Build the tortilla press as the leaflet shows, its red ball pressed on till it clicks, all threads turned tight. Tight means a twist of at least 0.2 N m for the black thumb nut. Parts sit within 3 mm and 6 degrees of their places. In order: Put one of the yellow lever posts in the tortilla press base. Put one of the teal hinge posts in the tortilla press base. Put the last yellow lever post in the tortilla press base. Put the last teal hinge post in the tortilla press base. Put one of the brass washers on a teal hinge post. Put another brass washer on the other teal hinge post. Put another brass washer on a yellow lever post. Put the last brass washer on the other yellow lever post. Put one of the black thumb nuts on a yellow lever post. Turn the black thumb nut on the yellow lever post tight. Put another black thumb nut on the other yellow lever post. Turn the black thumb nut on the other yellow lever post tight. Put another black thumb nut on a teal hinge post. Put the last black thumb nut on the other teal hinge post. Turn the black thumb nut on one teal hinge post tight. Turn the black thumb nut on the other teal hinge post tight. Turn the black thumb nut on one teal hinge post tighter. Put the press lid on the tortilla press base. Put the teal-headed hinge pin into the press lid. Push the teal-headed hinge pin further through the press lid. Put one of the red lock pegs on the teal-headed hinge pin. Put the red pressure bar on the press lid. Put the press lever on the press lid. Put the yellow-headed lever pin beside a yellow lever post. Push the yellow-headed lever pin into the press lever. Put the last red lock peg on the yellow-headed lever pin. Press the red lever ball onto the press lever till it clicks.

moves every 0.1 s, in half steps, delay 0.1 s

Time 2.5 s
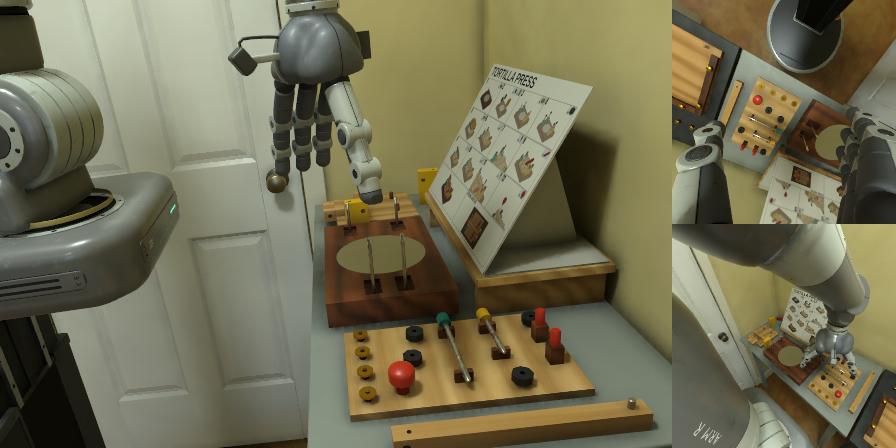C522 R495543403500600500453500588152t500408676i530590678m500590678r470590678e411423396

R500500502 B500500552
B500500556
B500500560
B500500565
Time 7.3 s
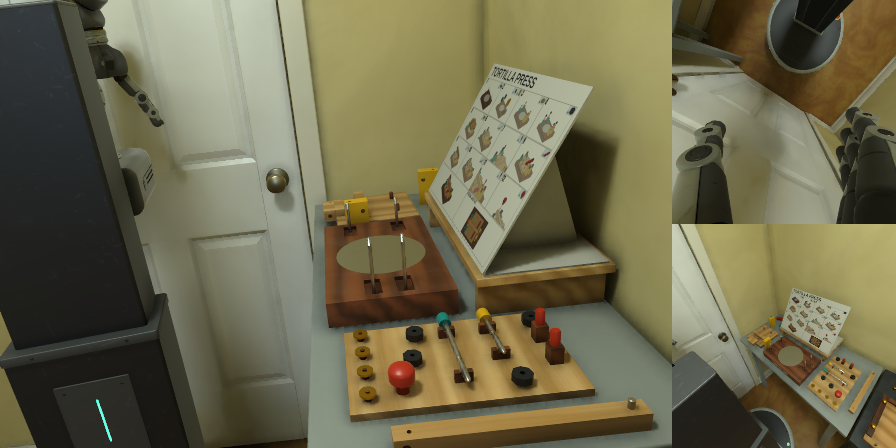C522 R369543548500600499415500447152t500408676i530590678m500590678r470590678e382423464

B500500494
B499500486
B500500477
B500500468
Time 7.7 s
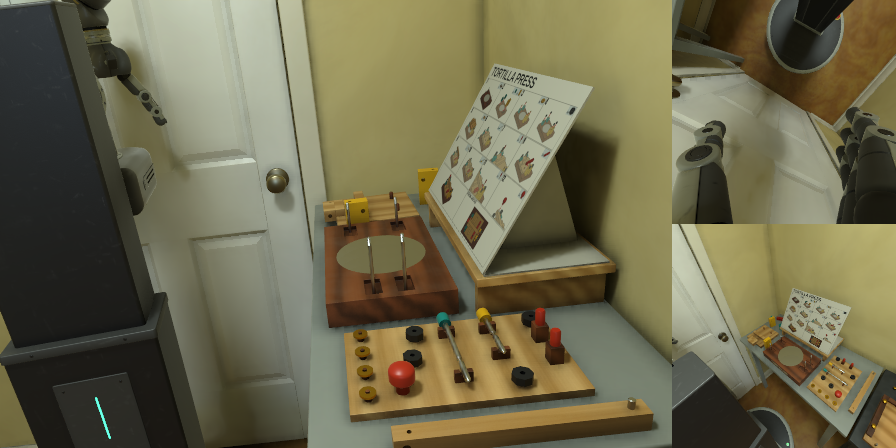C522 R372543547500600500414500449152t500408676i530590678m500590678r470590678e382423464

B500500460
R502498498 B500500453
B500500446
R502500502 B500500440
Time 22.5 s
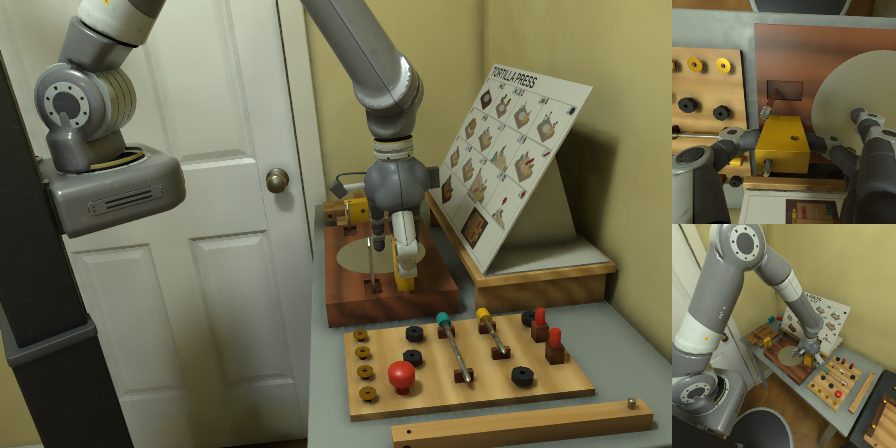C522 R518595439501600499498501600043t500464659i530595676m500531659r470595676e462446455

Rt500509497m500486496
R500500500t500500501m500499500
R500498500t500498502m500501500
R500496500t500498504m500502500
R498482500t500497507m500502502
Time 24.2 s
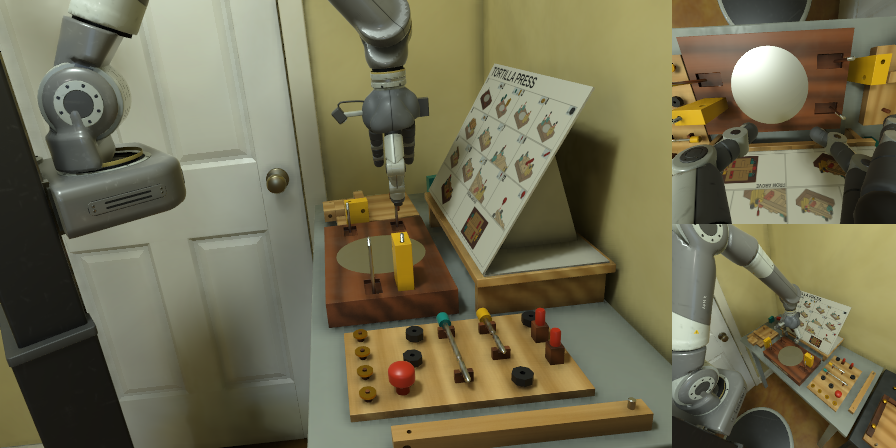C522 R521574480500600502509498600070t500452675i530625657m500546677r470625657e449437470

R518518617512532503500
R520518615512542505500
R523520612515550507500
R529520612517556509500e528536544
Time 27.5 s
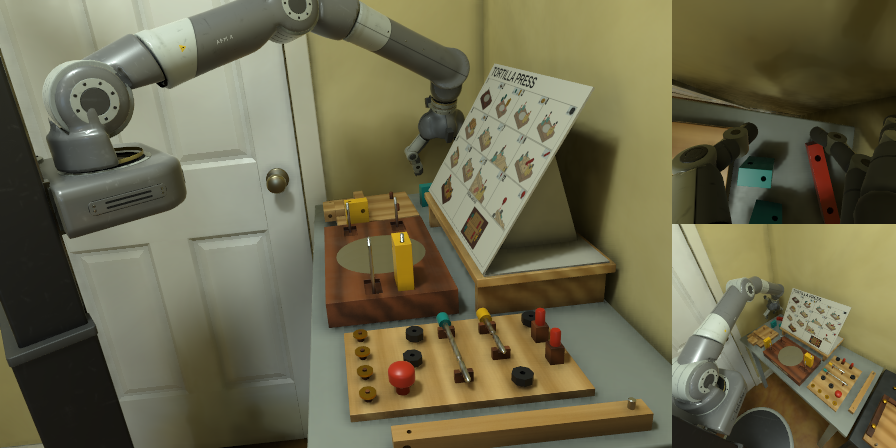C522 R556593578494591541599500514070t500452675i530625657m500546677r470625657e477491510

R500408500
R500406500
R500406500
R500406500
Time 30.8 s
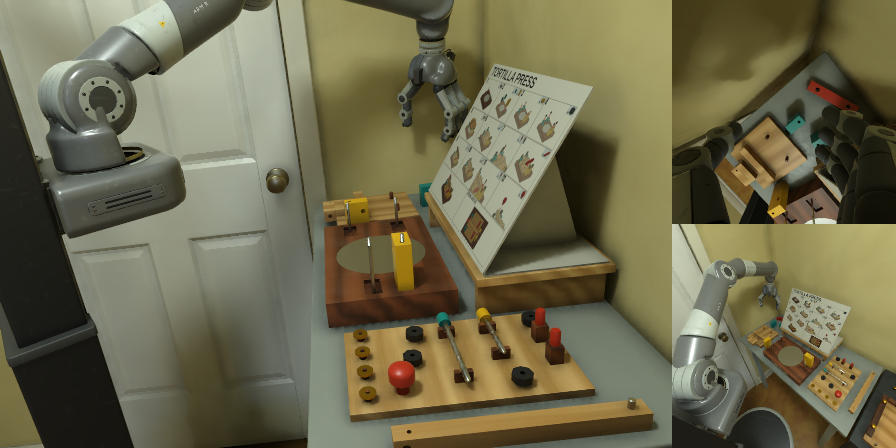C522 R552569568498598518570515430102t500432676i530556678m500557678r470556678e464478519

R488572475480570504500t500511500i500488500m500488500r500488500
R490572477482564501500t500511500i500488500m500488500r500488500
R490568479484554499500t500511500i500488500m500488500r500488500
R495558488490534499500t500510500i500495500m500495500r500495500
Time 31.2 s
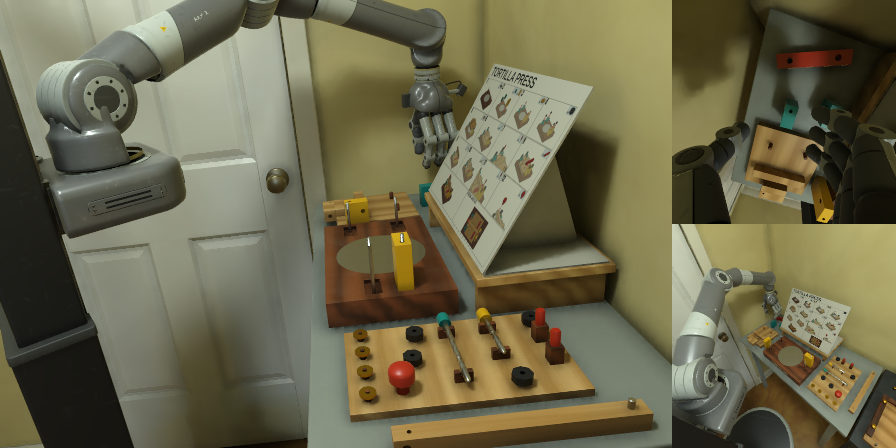C522 R549587561499600503519503402074t500444676i530541678m500542678r470541678e460489529

R498544496t500511500i500495500m500494500r500495500
R500524498t500512500i500497500r500497500
Rt500512500
Rt500502499i500498499m500497499r500498499
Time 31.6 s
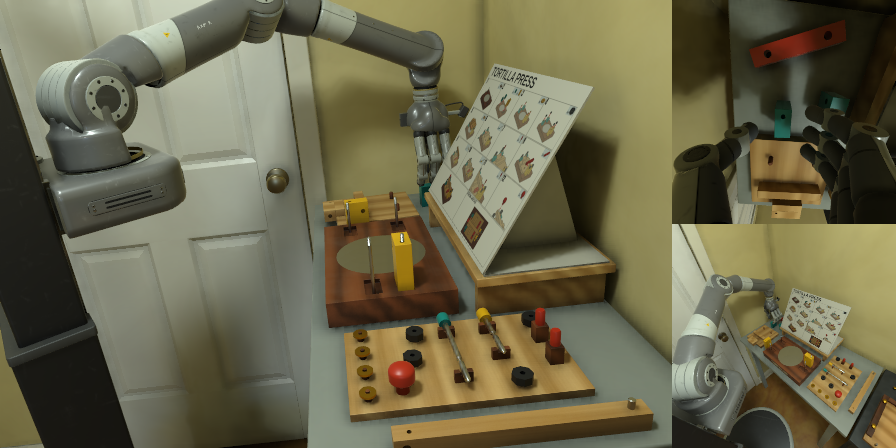C522 R549595560500600500509500400055t500456676i530535678m500535678r470534678e461492530

Rt500510498i500493499m500493499r500494499
Rt500502500i500499500m500499500r500499500
Rt500511498i500496499m500496499r500495499
Rt500502501i500503501m500503501r500503501
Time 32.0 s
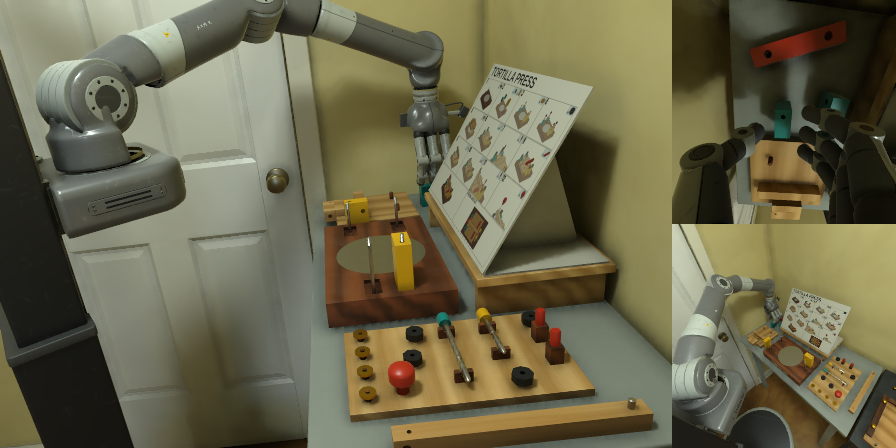C522 R549595560500600500509500400044t500463675i530531678m500531678r470531678e461492530

Rm500503500
Rt500498501i500503501
hold
R500502500t500504500i500495500m500496500r500495500
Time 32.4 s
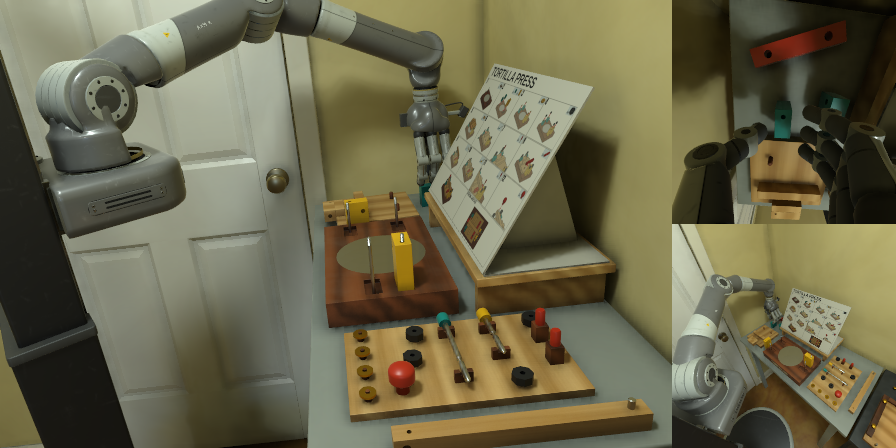C522 R549595560500600500509500400045t500465676i530533678m500533678r470533678e461492530

R500512500t500505500i500494500r500494500
R500524500m500495500
R500538500t500505500i500494500m500495500r500494500
R500546502t500505500i500494500m500495500r500494500
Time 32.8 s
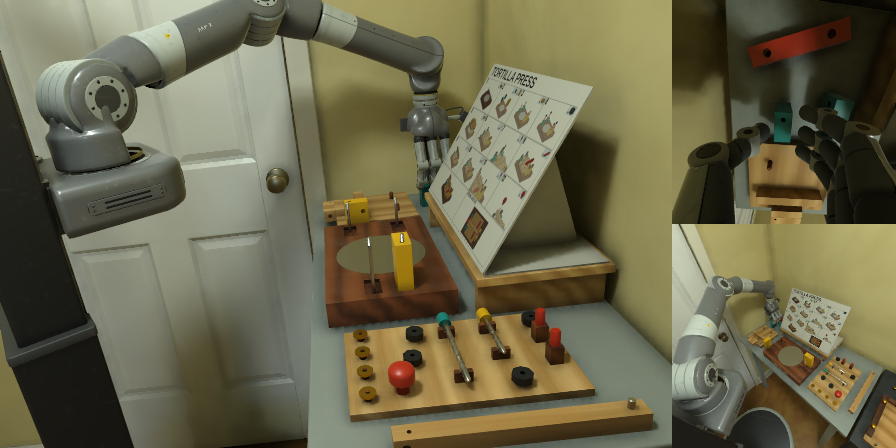C522 R549600560500600500509500400035t500470676i530527678m500528678r470527678e462495530

R500542502t500505500i500494500m500495500r500494500
R500530500t500505500i500494500m500495500r500494500
R500514500t500505500i500494500m500495500r500494500
Rt500505500i500494499m500495500r500494499
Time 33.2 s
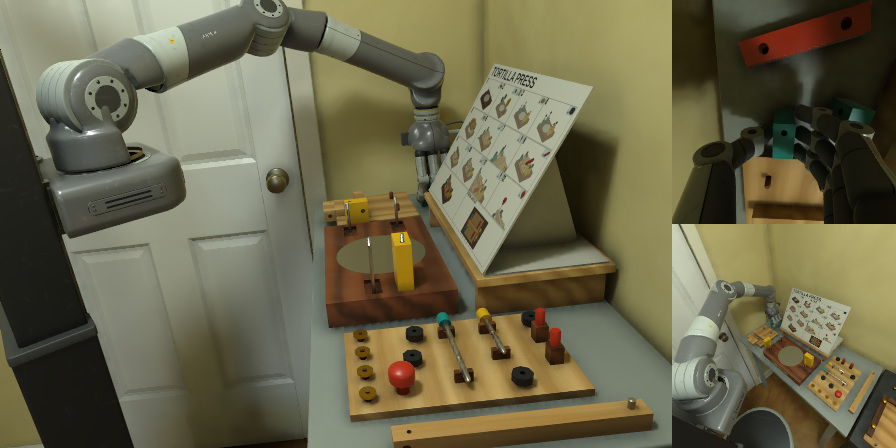C522 R549607561500600500509500400024t500475676i530520679m500523678r470520679e463499530

R500500500t500499500i500499499m500495500r500499499
Rt500505499i500497499m500498500r500497499
Rt500515494i500492497m500494497r500492497
Rt500525490i500487496m500490496r500487496
Rt500527488i500485495m500487495r500485495
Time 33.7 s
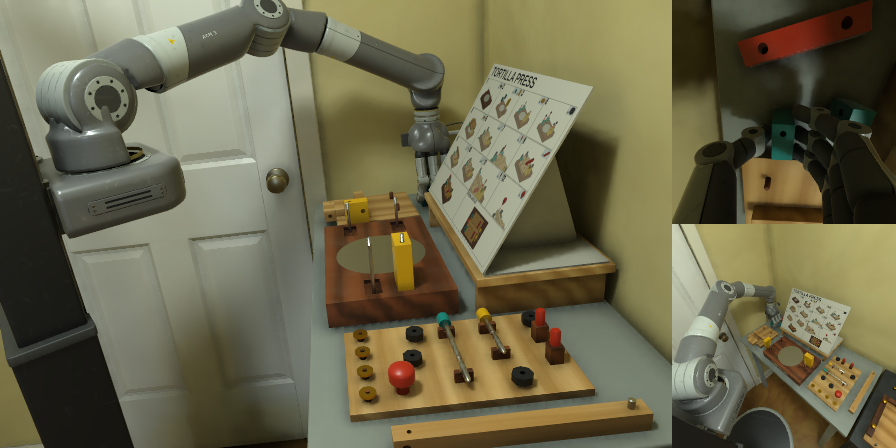C522 R549607561500600500509500400021t500476676i530519678m500521678r470519678e463499531

hold
hold
R500482498
R495462492500494500500
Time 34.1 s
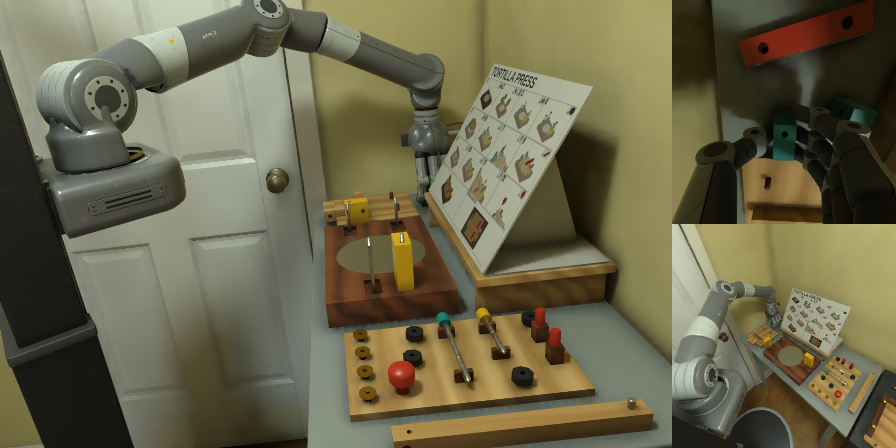C522 R549607561500600500509500400020t500477675i530518678m500520678r470518678e463499531

R478448472500480500500
R460442449500464500500e461410495
R444438432500452500500
R435438421500444500500
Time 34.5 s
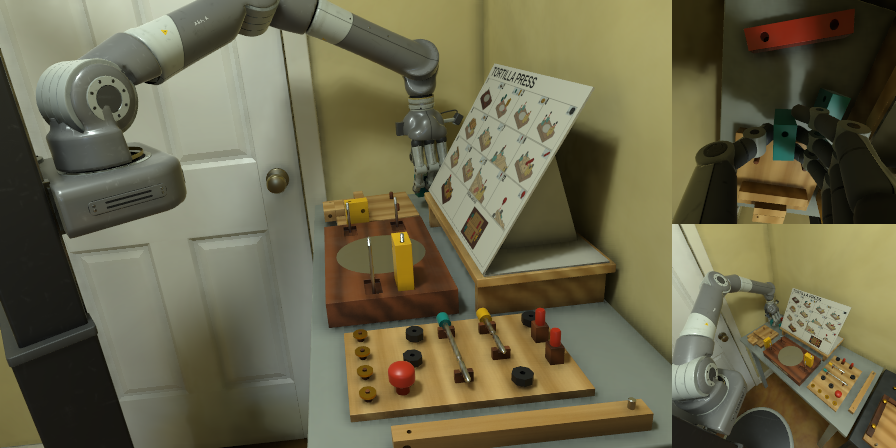C522 R544597555501600500524500403020t500477675i530518678m500520678r470518678e457486530

R435440415498440502500
R439442413498438502500
R446450408498432502500
R458458401498428502500
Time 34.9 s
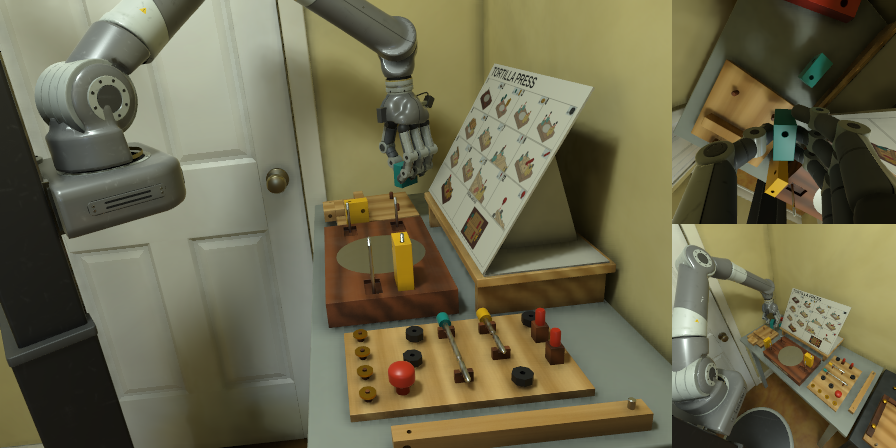C522 R529582534501600501569500427020t500477675i530518678m500520678r470518678e447456516

R473468398498426502500
R486478399498426502500
R492484402498430502500
R495488412498436502500
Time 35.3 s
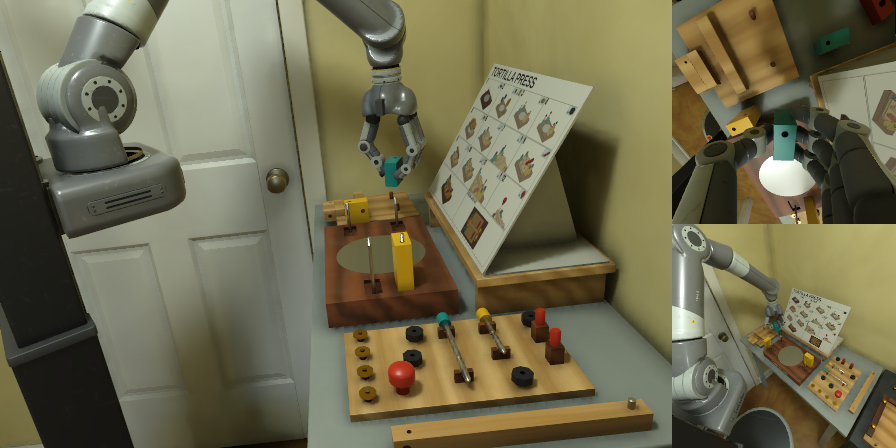C522 R523576512501600501597500475020t500477675i530518678m500520678r470518678e446444499

R497506440498456500500
R500522472498480500500
R501518492
hold
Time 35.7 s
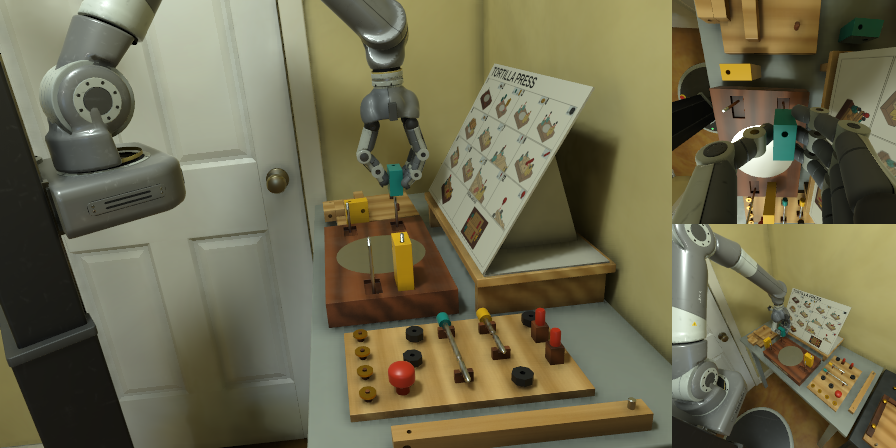C522 R522577501501600500600499503020t500477675i530518678m500520678r470518678e448443494

R498500498
hold
hold
hold
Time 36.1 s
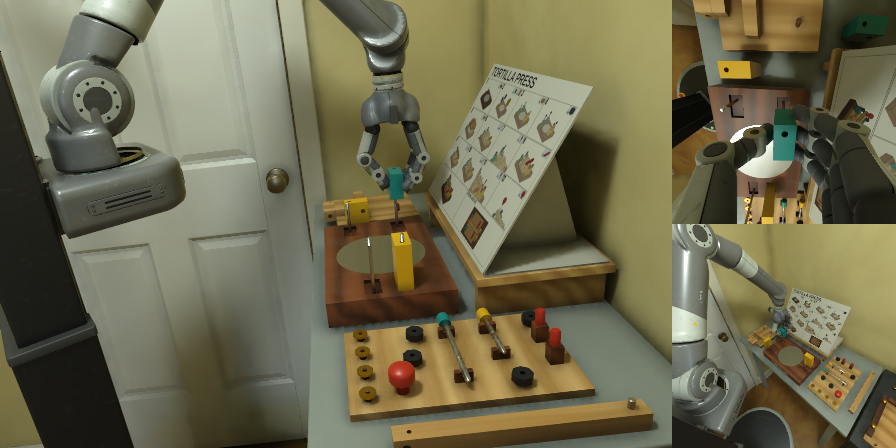C522 R522578501500600500600500503020t500477675i530518678m500520678r470518678e449443494

hold
R498506502500500496500
R496512504500500494500
R498512502
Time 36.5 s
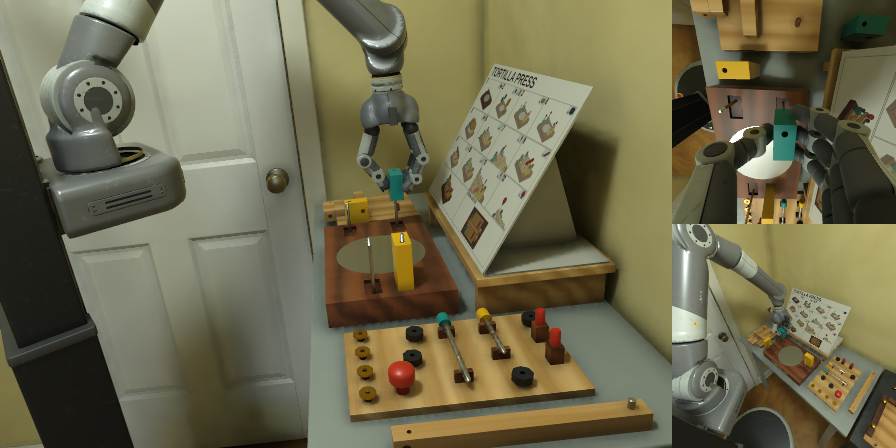C522 R522579501502600500600498502020t500477675i530518678m500520678r470518678e448443495

R500508500500500498500
R500508500
R500508500
hold
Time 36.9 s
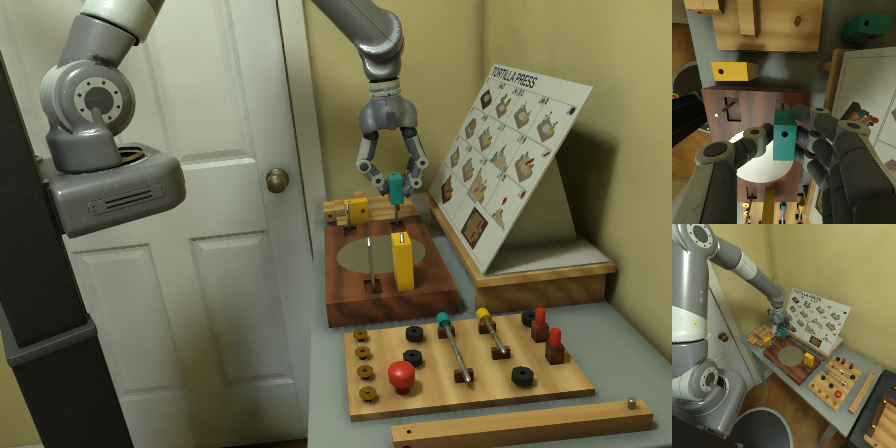C522 R522582502503600499600497502020t500477675i530518678m500520678r470518678e449444495

R500502500
hold
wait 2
R500502500
R500506498
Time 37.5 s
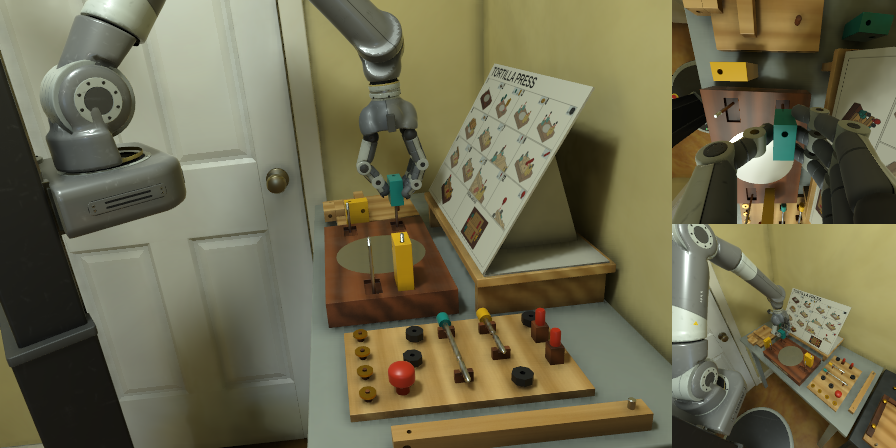C522 R522582502503600499600497502020t500477675i530518678m500520678r470518678e449444495

R500508500500498500500
R500508500
R500510500m500486495
R500510500500500498500
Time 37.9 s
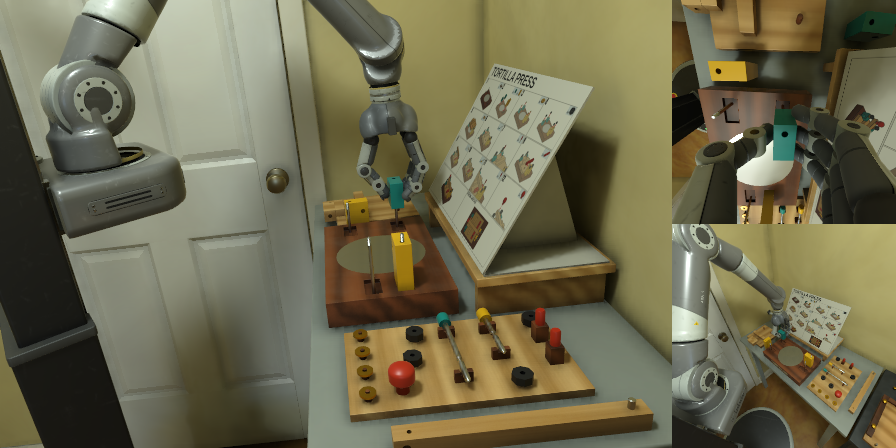C522 R522584502503600499600497503020t500477675i530518678m500520678r470518678e450445496

R500508500
hold
hold
hold
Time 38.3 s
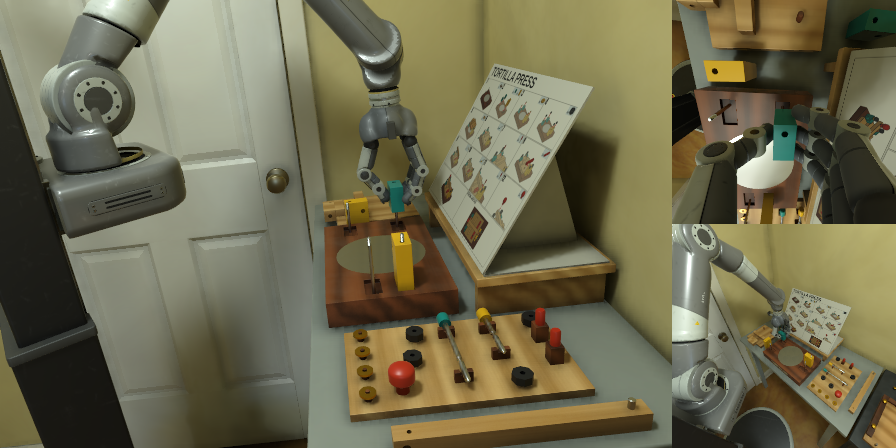C522 R522585502504600499600496503020t500477675i530518678m500520678r470518678e450445496

R500516500
R500534500
R500542500
R500536500502500500500
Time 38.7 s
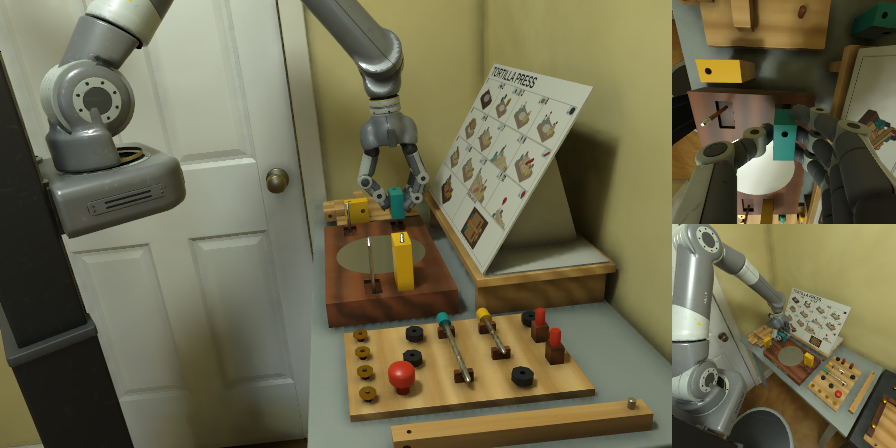C522 R522590502504600499600496503020t500477675i530518678m500520678r470518678e452447497

R500526500
R500516500
R498514500
R498516500
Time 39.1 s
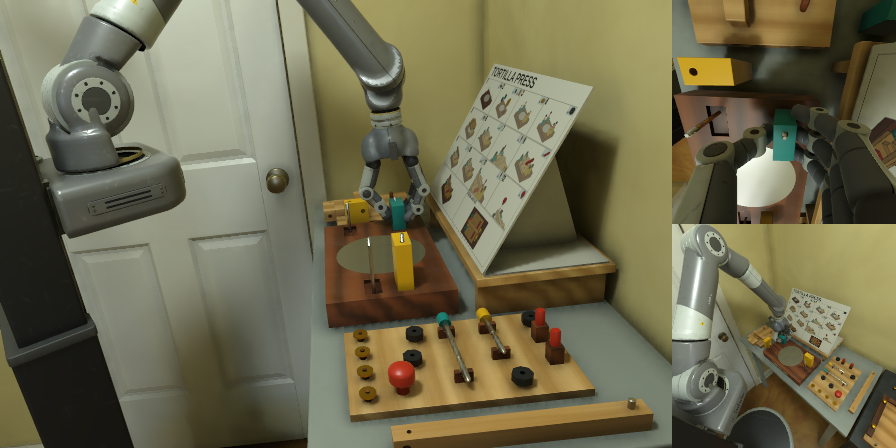C522 R522595502504600500600496503020t500477675i530518678m500520678r470518678e456450497

hold
R500514502
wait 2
R502506502496498500500
R504500504492494499500
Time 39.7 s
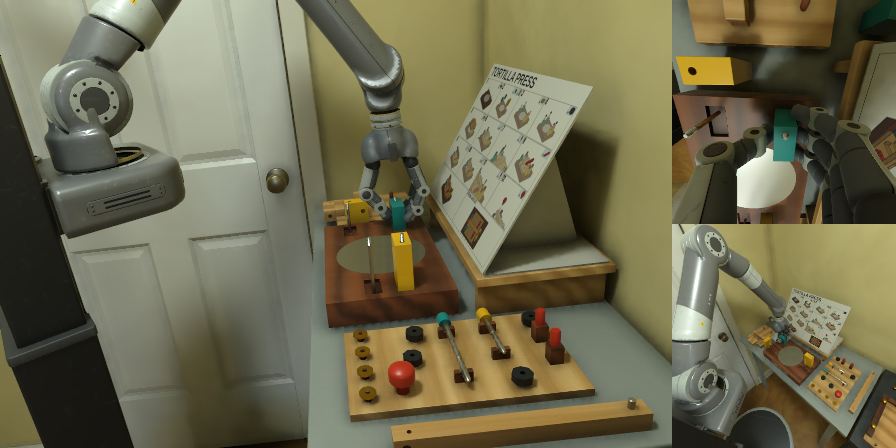C522 R522595501504600500600496504019t500478675i530518678m500520678r470518678e456451498

R504500504494494499500
R502500506
R500500504500506500500
R498500504500512500500
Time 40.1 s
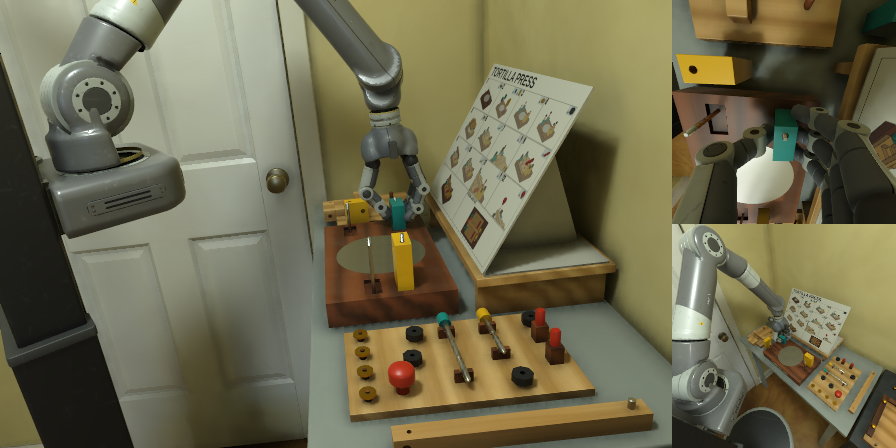C522 R522595502505600497600495506020t500477675i530518678m500520678r470518678e455451499

R496502504500510500500
R494502504
R496502502500494500500
R496502500498488500500
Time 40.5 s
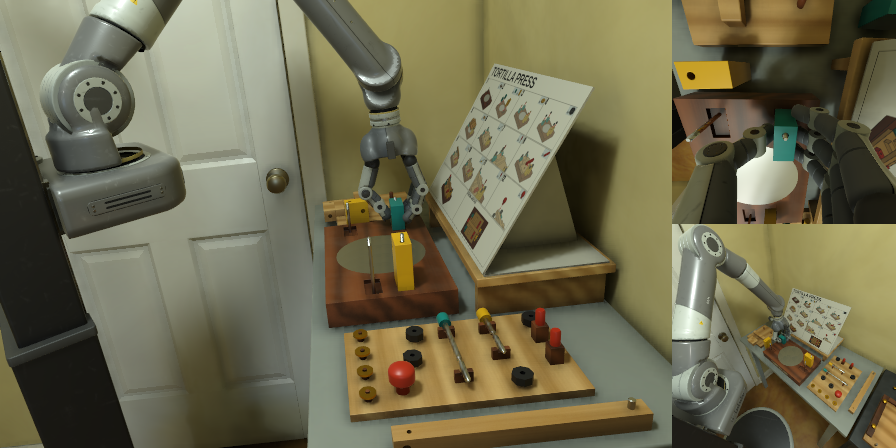C522 R522595502505600497600495501020t500478675i530518678m500521678r470518678e455451500

R498502498500490500500
R500502496
R500502496500504500500
R502502496498512500500
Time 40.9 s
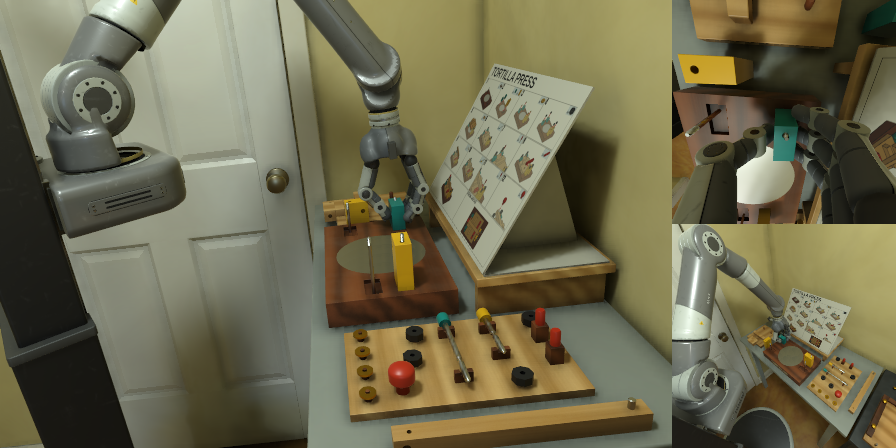C522 R522595502505600498600495506020t500478675i530518678m500521678r470518678e455450499

R502502498498512500500
R504502498
R504500500500494500500
R506500501500488500500
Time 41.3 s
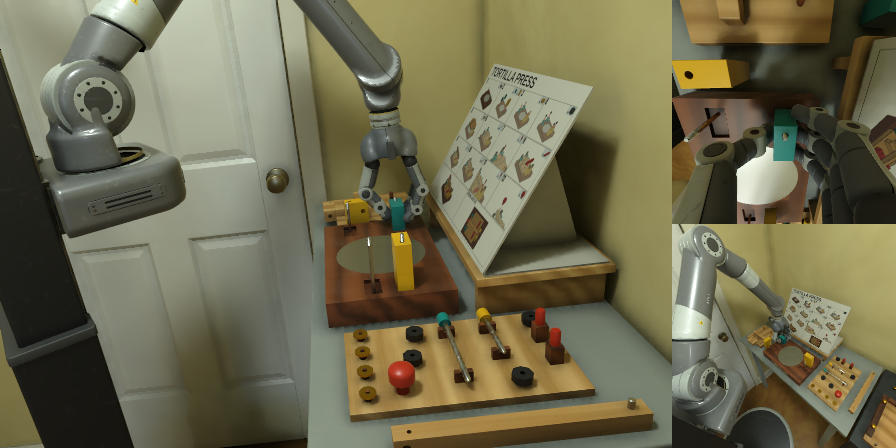C522 R522595501505600497600495501020t500477675i530518678m500520678r470518678e455451500

R502500502500494500500
R500502500500502500500
R498502500
hold
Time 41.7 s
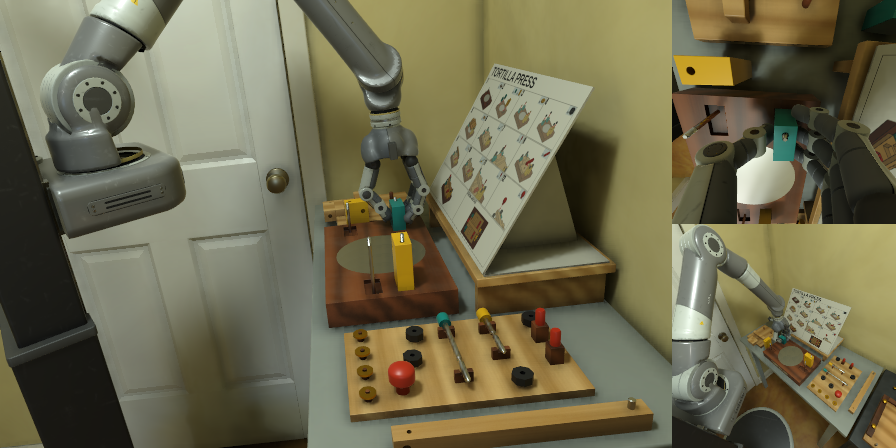C522 R522596501505600497600495504020t500477675i530518678m500520678r470518678e455451500

hold
R500498502
R500500502
R500502500
R500506500
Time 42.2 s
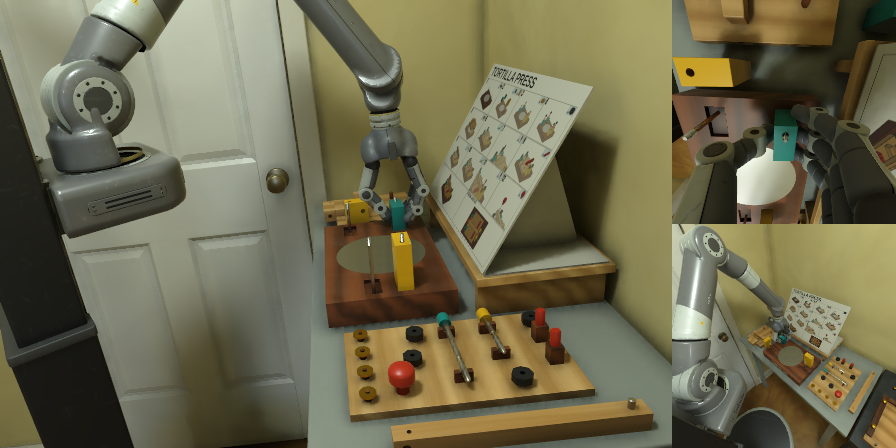C522 R522596502505600497600495504020t500477675i530518678m500521678r470518678e455451500

R500508500
R500508500
hold
hold
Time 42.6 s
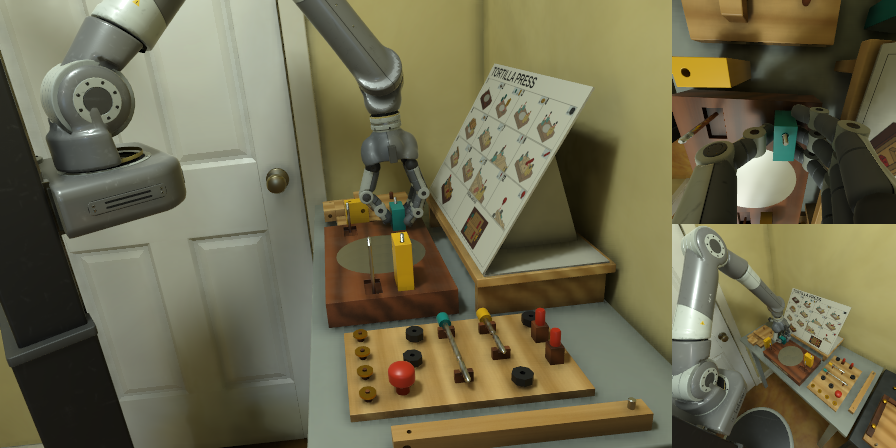C522 R522597502505600497600495504020t500477675i530518678m500520678r470518678e456452500

Rt500519493i500489496m500490497r500489496
R500500500t500506498i500496499m500497499r500496499
Rt500499500i500501500m500501500r500501500
R500496500t500498500i500502500m500502500r500502500
R500484500t500497500i500503500m500503500r500503500
R500468500t500496500i500504500m500504500r500504500e480486504
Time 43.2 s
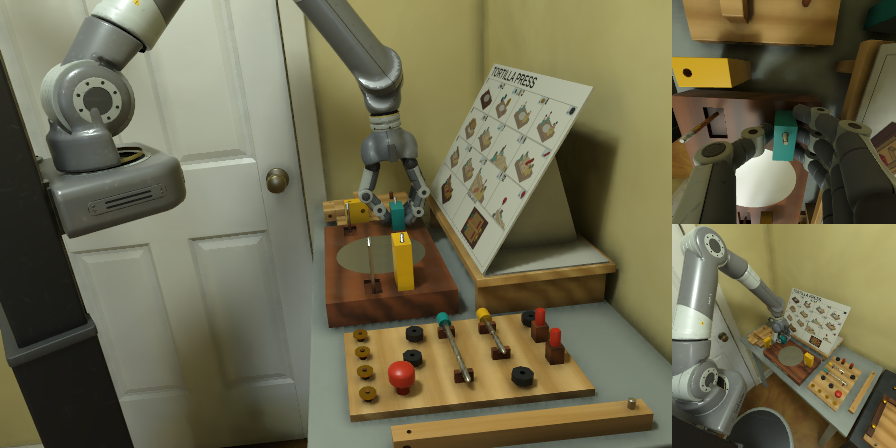C522 R522596502505600497600495504025t500474675i530521679m500523678r470521679e455451500

R500446498t500492500i500511499m500507500r500510499e470476498
R500432500i500509499e463468489
R500424500t500497500r500506499e462466483
R500426500i500502500r500502500
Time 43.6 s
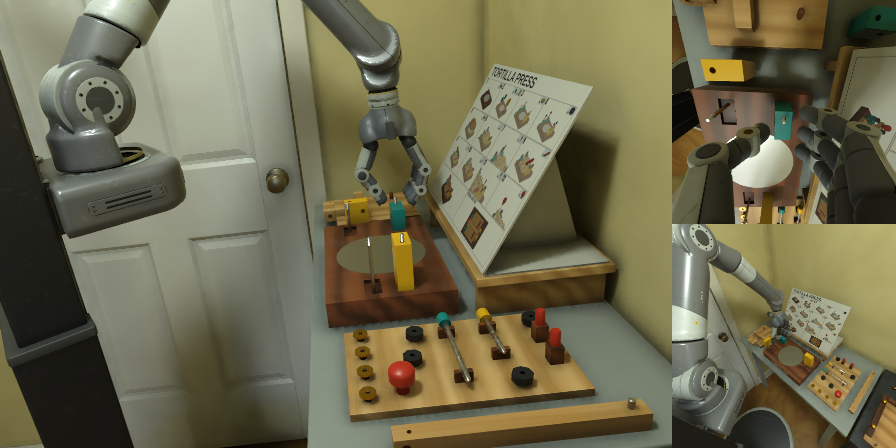C522 R522582501505600497600495504038t500468675i530530678m500529678r470530678e447444497

R500442500
R500462500
R502482502
hold
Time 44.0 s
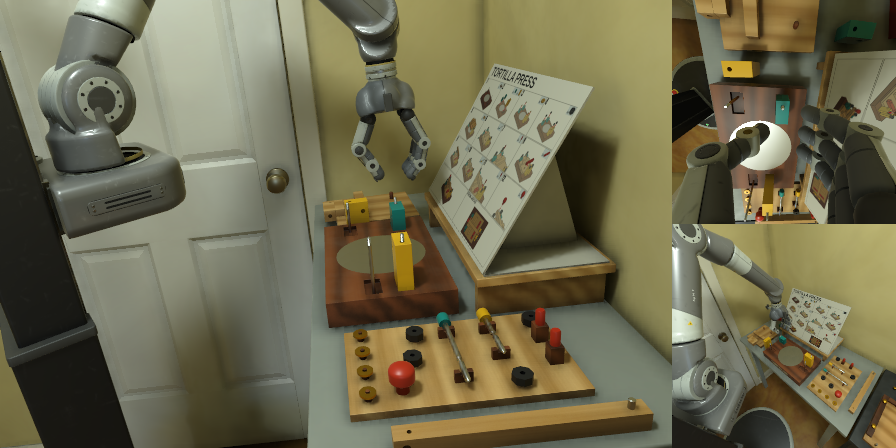C522 R522572502505600497600495504038t500468675i530530678m500530678r470530678e443440495

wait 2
Rt500499501
Rt500491504i500514504m500509503r500513503
Rt500471506i500543503m500528505r500536504
Rt500453503i500568495m500543503r500572493
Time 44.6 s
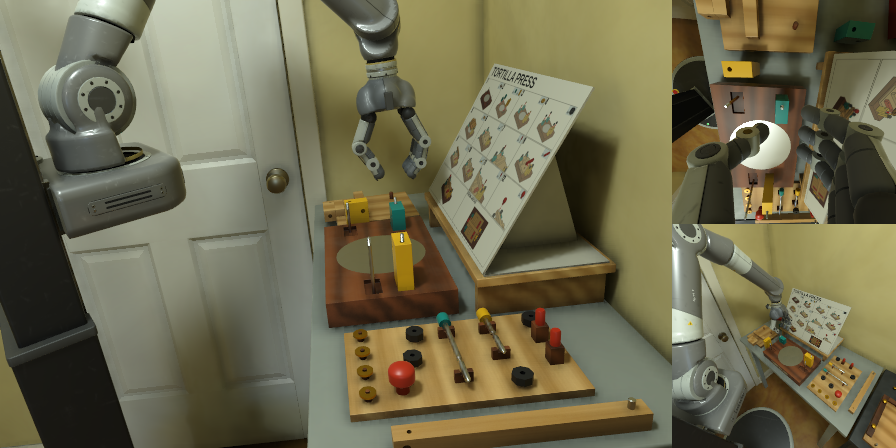C522 R522572502505600497600495504047t500464678i530537680m500534680r470536680e443441495

Rt500448497i500570483m500547498r500578479
Rt500463495i500548481m500537495r500558475
Ri500522488r500529482
Rt500490497i500515488r500512491
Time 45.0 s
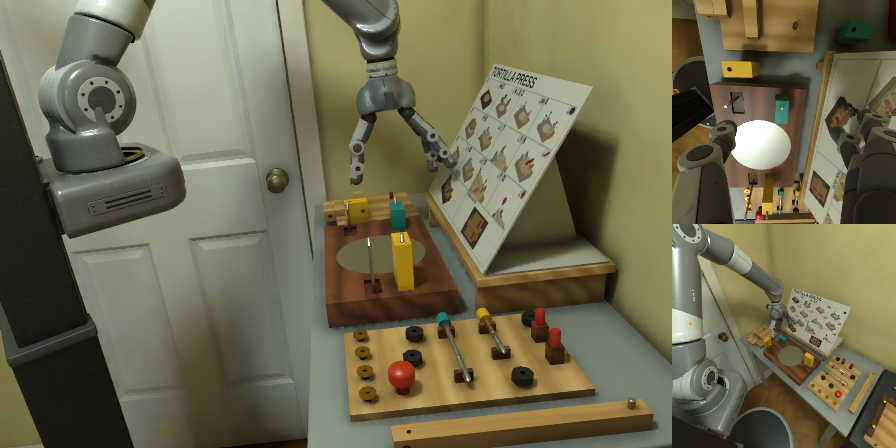C522 R522572502505600497600495504149t500414678i530612667m500586680r470617663e443441495

Rt500495498i500511491m500502499r500505496
R498496500t500502499m500496500
R498482500t500511499m500488499
R494472504
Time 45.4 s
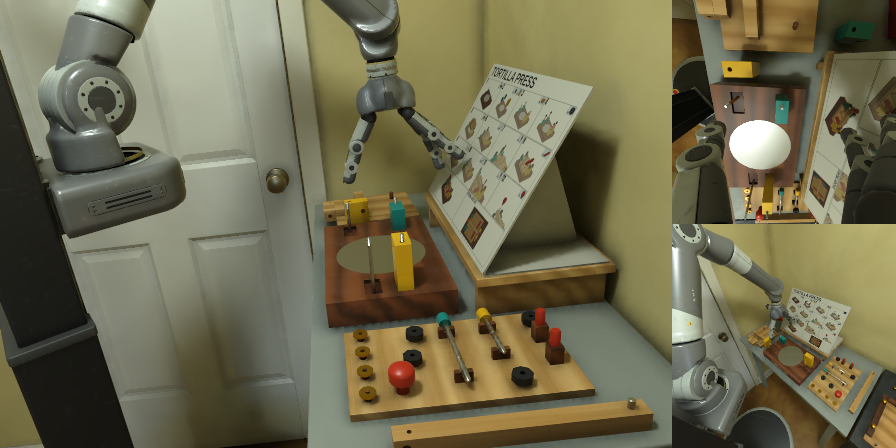C522 R522572502505600497600495504152t500409676i530623658m500589679r470624658e443440495

R472494524502500502500t500510499m500490499
R450524546502498504500t500508500m500489500
R435550558500496506500t500508500m500487500
R431564562502496506500t500507500m500488500
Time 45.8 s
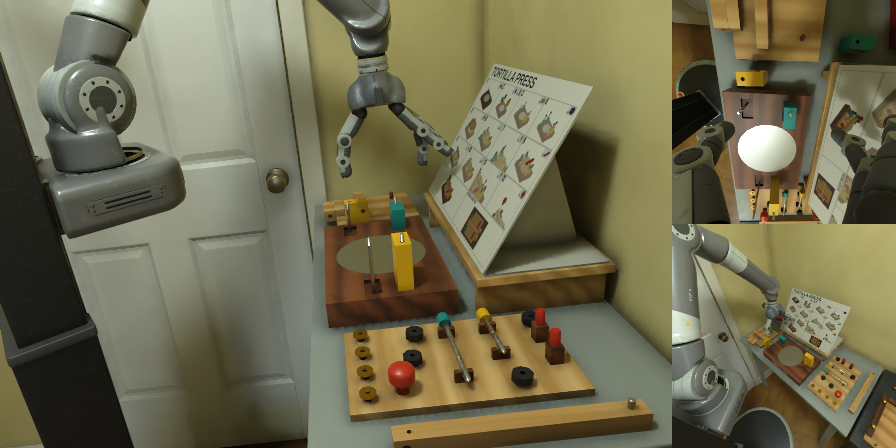C522 R516571507504600498600497504130t500422676i530624657m500575678r470622659e439439495

R438566553t500507500m500488500
R451560540502498504500t500507499m500488500
R472550522t500507499m500488500
R491540507t500508499m500488500
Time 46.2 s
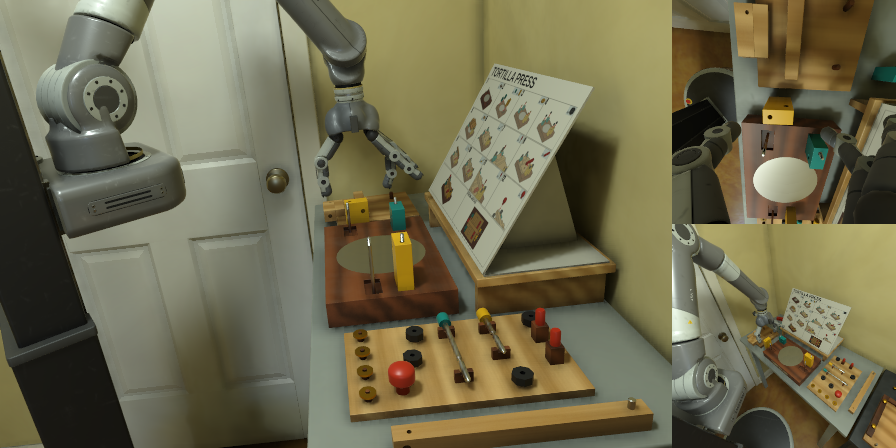C522 R502587519500600499600500507103t500431676i530624657m500558678r470622659e440443503

R500522500t500509500m500495500
Rt500509500m500495500
R500500500t500510500m500496499
Rt500510500
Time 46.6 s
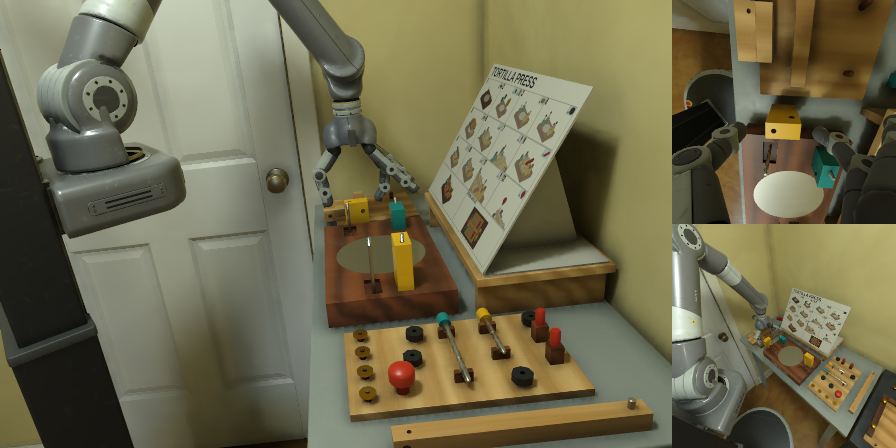C522 R502591520500600500600500507086t500440676i530624657m500549678r470622659e442445504

Rt500510500
Rt500501500m500495499
Rt500508500i500496504m500483497r500499500
Rt500502500i500501500m500497500r500502498
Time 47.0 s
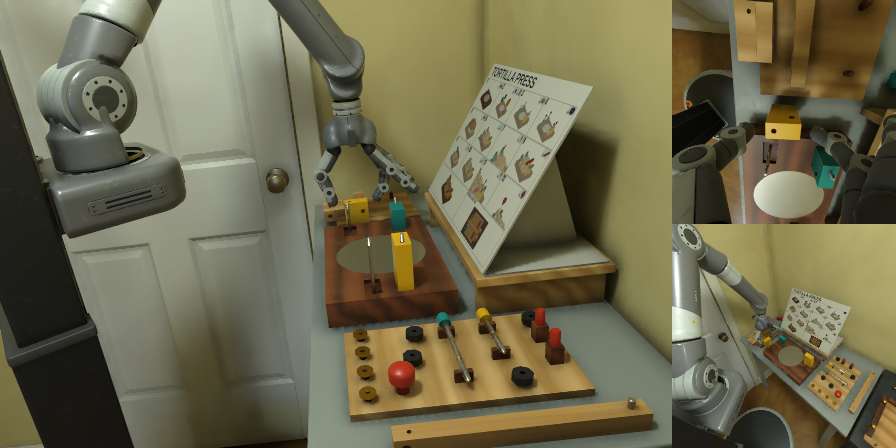C522 R502591520500600500600500507074t500448676i530624657m500546677r470622659e442445504

Rt500512499i500496503m500487498r500500499
Rt500502499i500501499m500509501r500505496
R500502500t500503495i500502498m500504494r500505495
R500516498t500502493m500505493
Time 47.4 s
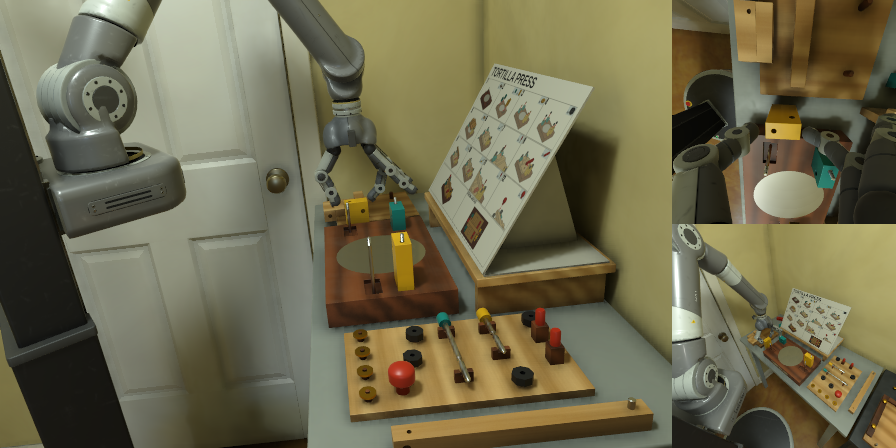C522 R502591520500600500600500507059t500455675i530620661m500538676r470620662e442445504

R500532498t500503493m500500493
R500538500t500504492m500497492
R500536500t500504493m500496493
R500522500m500496492
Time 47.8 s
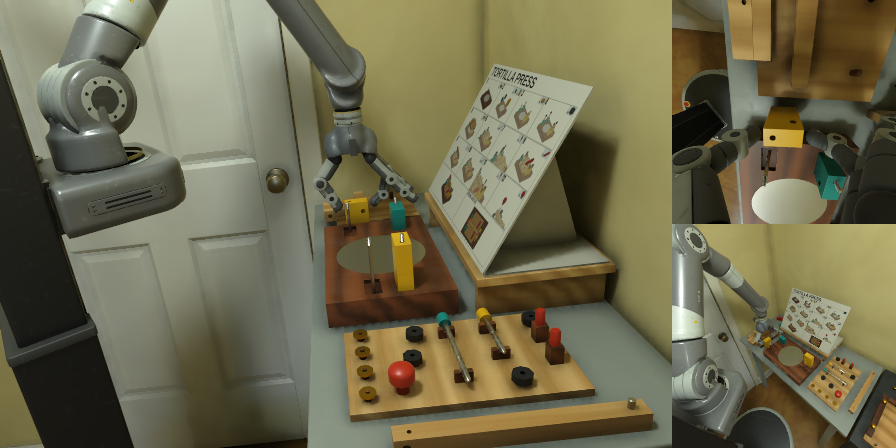C522 R502598520499600500600501507055t500459667i530622660m500538666r470619662e447449506

Rt500501496m500496496
R500500500502500498500t500501497m500496498
Rt500501496m500496499
Rt500501500m500499499
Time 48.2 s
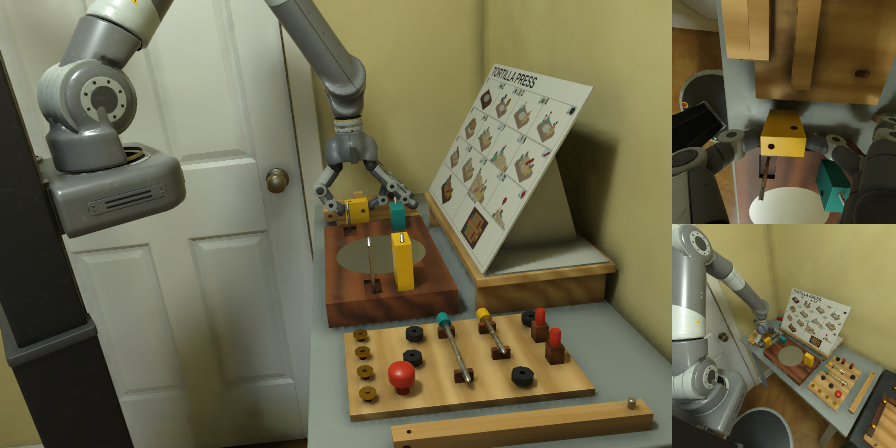C522 R502600519500600500600500507048t500462660i530622660m500533660r470619662e447449506

Rt500505502i500501499m500490496r500503497
Rt500512501i500497502m500480491r500499500
Rt500518497i500494505m500474488r500496503
Rt500518495i500492506r500495504
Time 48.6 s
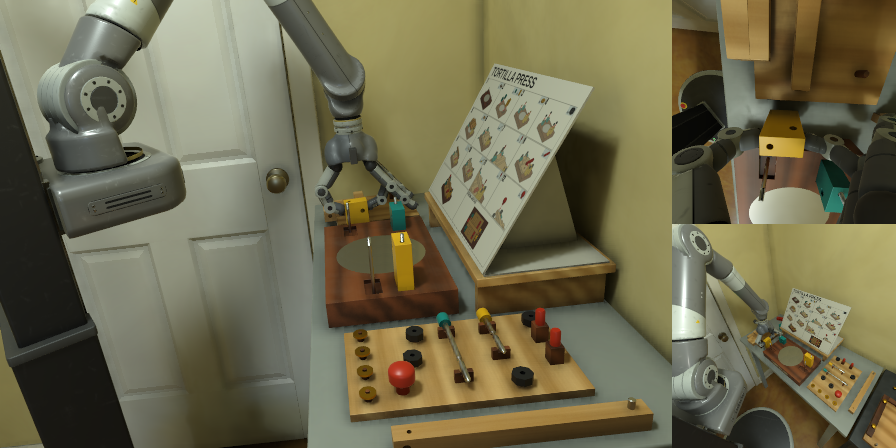C522 R502600520500600500600500507044t500462661i530620661m500530659r470617663e447449506

Rt500519490i500494504m500474488r500496503
Ri500496503r500497502
Ri500499501m500474489
Rr500498501
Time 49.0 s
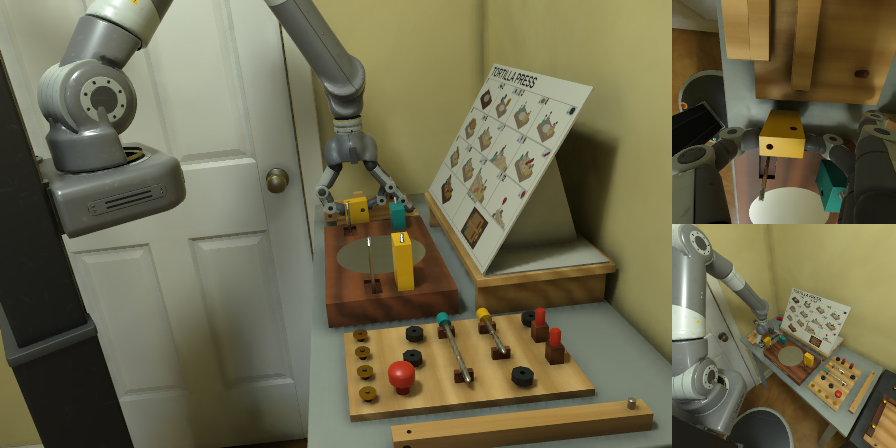C522 R502600520500600500600500507043t500464661i530607671m500530659r470609669e447449506

Rr500497502
R500496500
R500480500i500499500r500496502
R500460500r500498501
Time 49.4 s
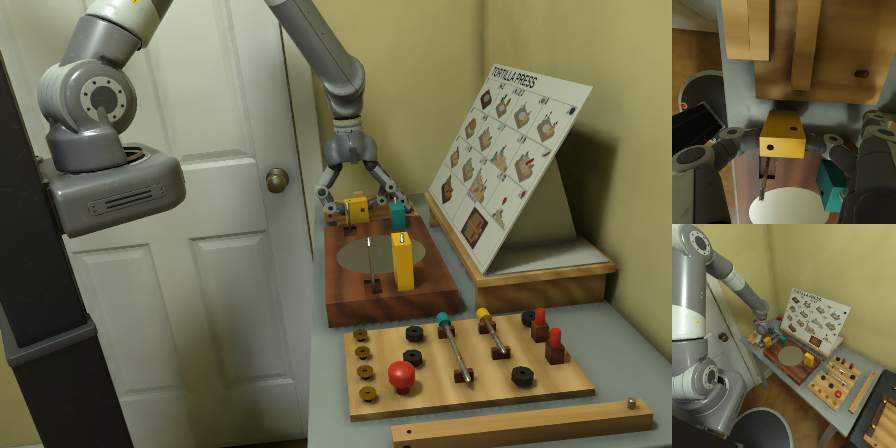C522 R502599520500600500600500507043t500464660i530608670m500530659r470607671e446448506

R500436498
R500416496500498500500i500495503r500497502
R499406482500492500500i500493504
R497410462498482502500
